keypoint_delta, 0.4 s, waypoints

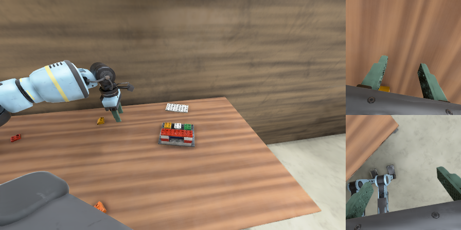R 405 255 -6, 1 100 1, 93 0 -36, 110. L -260 398 440, 0 100 -1, 15 -1 -99, 53. Base. Head 21 42. Camera 456, 0 67 74, 100 0 0

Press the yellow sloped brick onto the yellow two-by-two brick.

R500500500 L387504516509501502490501498
